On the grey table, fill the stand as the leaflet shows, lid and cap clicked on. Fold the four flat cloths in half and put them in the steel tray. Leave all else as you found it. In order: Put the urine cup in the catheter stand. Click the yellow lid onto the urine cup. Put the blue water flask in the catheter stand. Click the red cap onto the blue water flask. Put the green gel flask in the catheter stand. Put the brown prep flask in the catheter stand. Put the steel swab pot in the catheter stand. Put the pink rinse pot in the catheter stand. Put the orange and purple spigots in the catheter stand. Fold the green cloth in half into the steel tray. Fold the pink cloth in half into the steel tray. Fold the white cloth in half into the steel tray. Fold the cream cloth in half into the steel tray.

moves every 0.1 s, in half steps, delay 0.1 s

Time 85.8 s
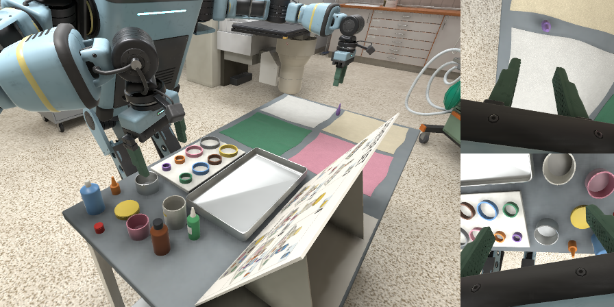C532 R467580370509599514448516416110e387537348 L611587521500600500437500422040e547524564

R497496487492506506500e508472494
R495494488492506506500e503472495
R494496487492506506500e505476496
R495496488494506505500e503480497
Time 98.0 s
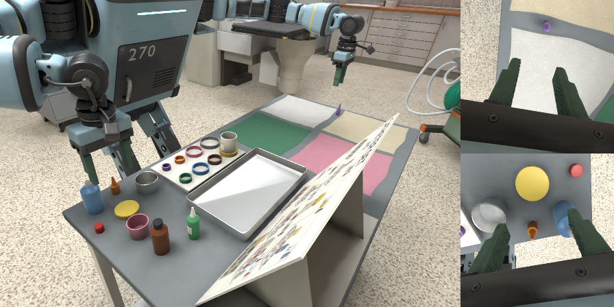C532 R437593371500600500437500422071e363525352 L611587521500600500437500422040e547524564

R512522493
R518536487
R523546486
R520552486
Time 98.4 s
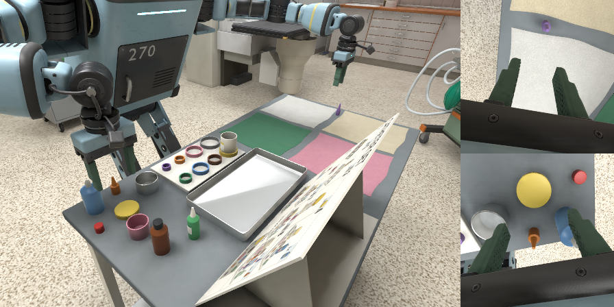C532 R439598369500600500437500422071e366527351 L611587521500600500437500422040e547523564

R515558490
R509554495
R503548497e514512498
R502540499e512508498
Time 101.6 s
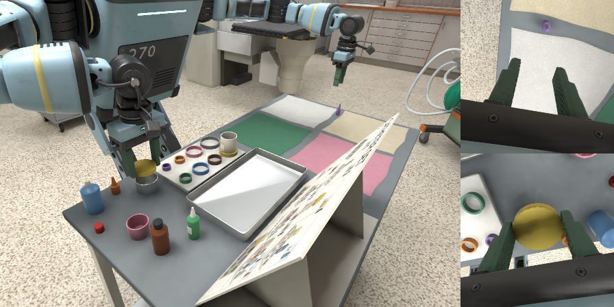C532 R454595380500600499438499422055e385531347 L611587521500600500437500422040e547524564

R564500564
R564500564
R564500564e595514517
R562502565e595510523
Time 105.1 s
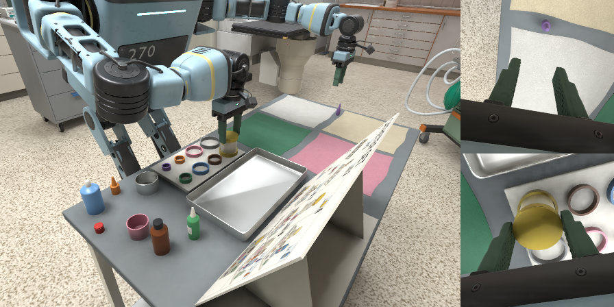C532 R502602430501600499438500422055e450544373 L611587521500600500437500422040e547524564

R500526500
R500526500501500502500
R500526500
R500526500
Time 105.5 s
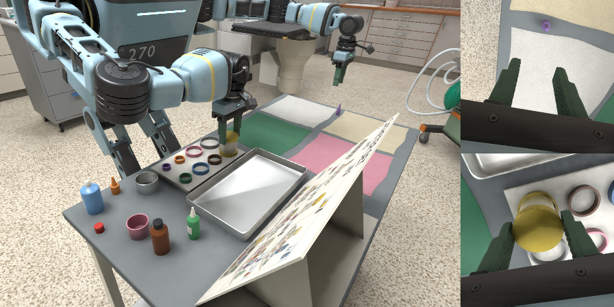C532 R502603430500600500438500422056e450545373 L611587521500600500437500422040e547524564

R500526500
hold
hold
R500522500
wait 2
R500518500
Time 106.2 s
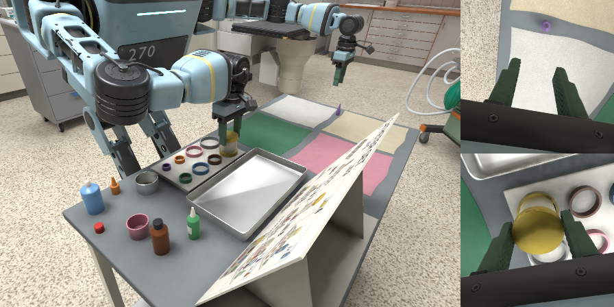C532 R502604430500600500438500422055e450545373 L611587521500600500437500422040e547524564

R500516500
R500512500
R500506500
R500502500
R500498500
R500494500
R500494500
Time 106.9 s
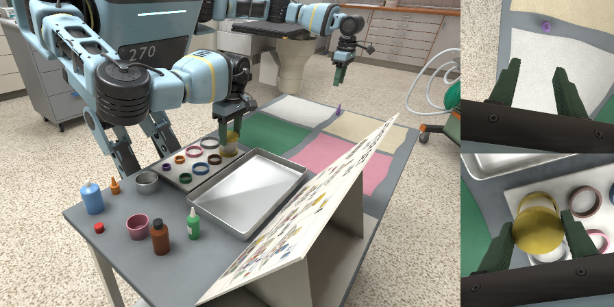C532 R502603430500600500438500422055e450545373 L611587521500600500437500422040e547524564

R500496500
hold
hold
hold
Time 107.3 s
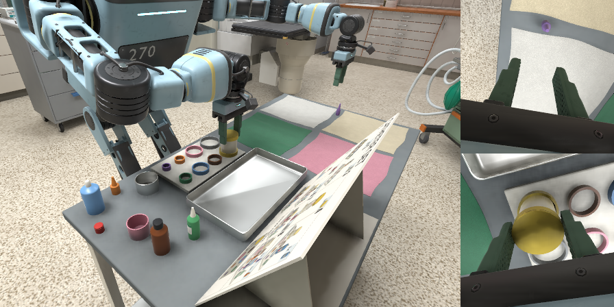C532 R502602430500600500438500422055e450545373 L611587521500600500437500422040e547524564

R500504500
R500506500
R498506501
R498506501500500500511
hold
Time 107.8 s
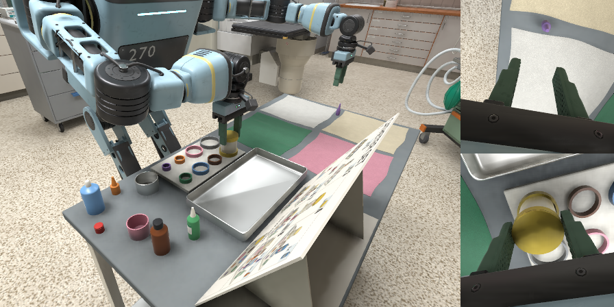C532 R502603430500600500438500422055e450545373 L611587521500600500437500422040e547524564

hold
hold
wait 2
R499490498
R497480500
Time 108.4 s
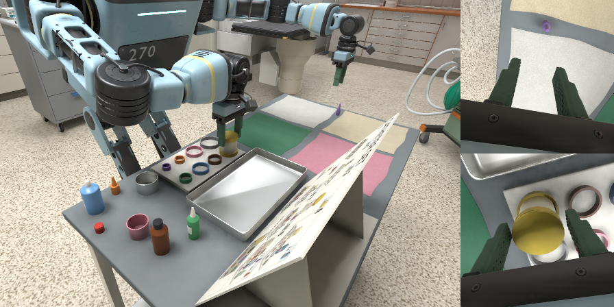C532 R502604430500600500438500422066e450545373 L611587521500600500437500422040e547524564

R498474501e505480496
R498476501
R500484500
hold
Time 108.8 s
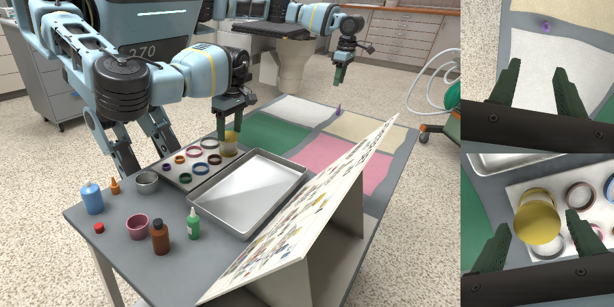C532 R502599430500600500438500422066e451542372 L611587521500600500437500422040e547524564

hold
R500502500500500500460
R500502500500500500460
R500500500500500500460
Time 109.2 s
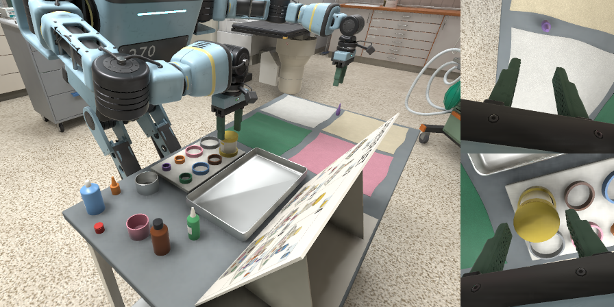C532 R502598430500600500438500422062e451542372 L611587521500600500437500422040e547524564

R500500500500500500470
hold
hold
hold
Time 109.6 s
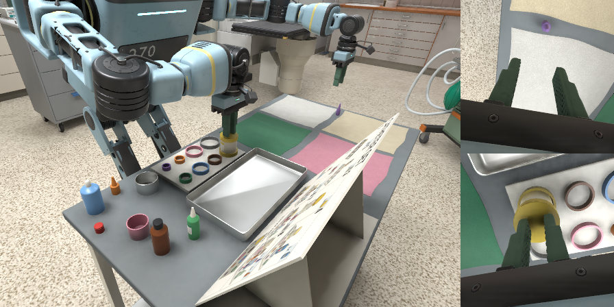C532 R502598430500600500438500422018e451542372 L611587521500600500437500422040e547524564

hold
R500504500
R500508500
R500510500
R500514500
R500520500
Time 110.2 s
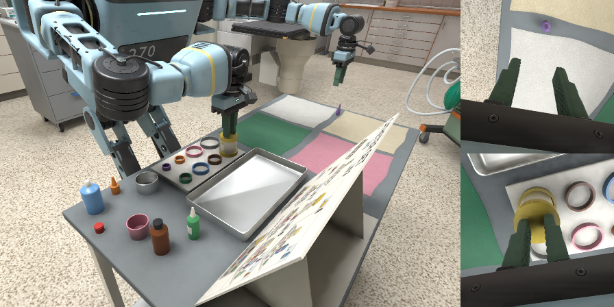C532 R502599430500600500438500422018e451542372 L611587521500600500437500422040e547524564

R500526500
R500532500
R500536500
R500540500
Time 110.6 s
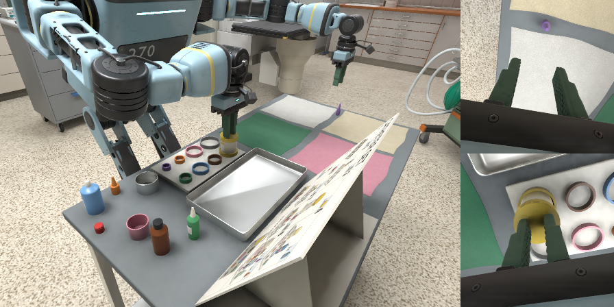C532 R502599430501600500438500422018e451542372 L610587521500600500437500422040e547524564

R500544500
hold
hold
R500546500
R500548500
R500552500
R500554500
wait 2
R504502499500500500500 L506504498
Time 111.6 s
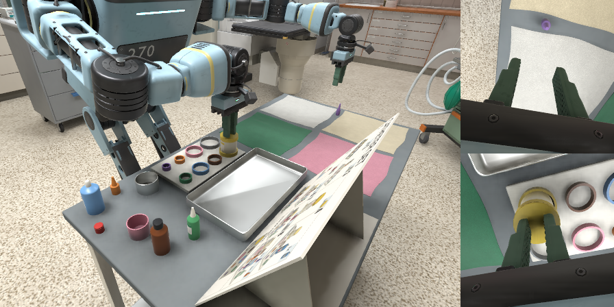C532 R502599430501600500438500422018e451543372 L610587521500600500437500422040e547524564

hold
hold
hold
hold
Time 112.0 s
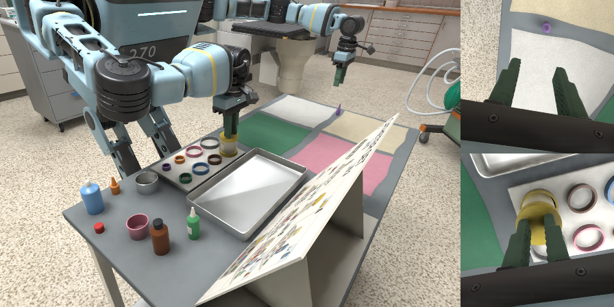C532 R503599430501600499438500422018e451543372 L611587521500600500437500422040e548524564

L500502500
R499498498
R497484500
R496466498500500500504
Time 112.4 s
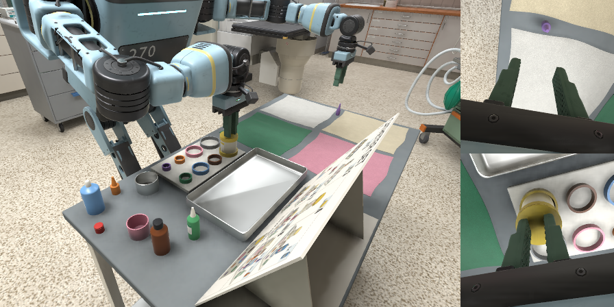C532 R502598430501600500438500422018e451543372 L611587521500600500437500422040e547524564

R492452494
R476454481500500500511
R454470463
R435486450501500502518e439488449
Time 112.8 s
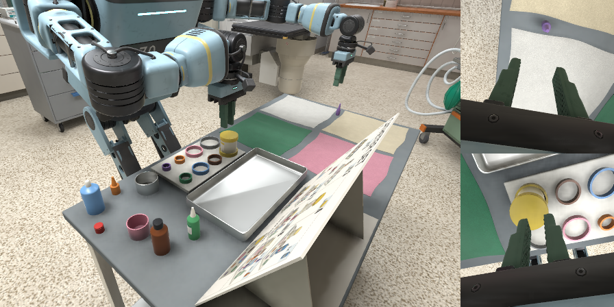C532 R499589427501600500438500422018e449539369 L611587521500600500437500422040e547524564

R426496442e425490445
R423500442498500501509
R424502444
R426500442500500500507
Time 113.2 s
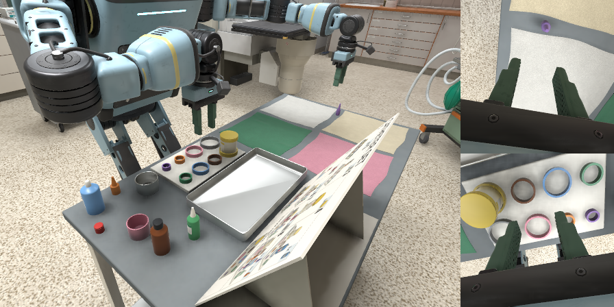C532 R483588415501600500438500422042e434537358 L611587521500600500437500422040e547524564

R424502444
R424502444500500503507
R426502442e400482474
R427502444500500500504e392478481
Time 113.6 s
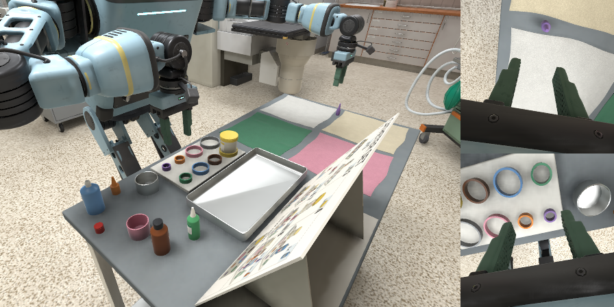C532 R466588402500600500438500422056e413536349 L611587521500600500437500422040e547524564

R425500445500500500500
R424500444
R424502444
R425502445
